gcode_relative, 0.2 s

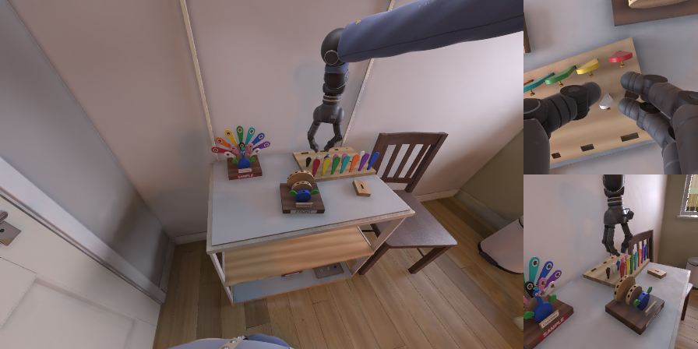R 810 -146 933, -9 -2 -100, 4 100 -3, 19, tips 0 -22 176, 15 20 178, -15 19 178. Base. Camera 140 8 1334, 74 12 -66, 15 -99 0

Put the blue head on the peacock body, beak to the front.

G91 G1 X20.3 Y-12.2 Z-4.4 A-1.8 B-0.3 C-18.5 S18.8
